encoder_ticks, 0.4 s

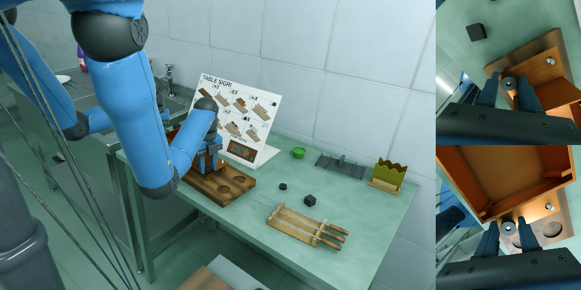R joints -15 6 99 0 -105 132, 460 -112 83, 0 0 -100, 89 -45 0, 35. L joints -6 13 91 0 -103 -133, 511 169 83, 1 0 -100, 65 -76 0, 35. Torso joints 830. Base. Camera -246 -651 704, 70 49 -51, 57 -82 0
1874,2120,3175,2047,850,3547,35,1978,2191,3084,2048,874,533,35,830,0,0,2048

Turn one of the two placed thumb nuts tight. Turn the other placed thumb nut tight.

1874,2119,3177,2048,850,2984,35,1976,2192,3082,2046,873,1082,35,830,0,0,2048
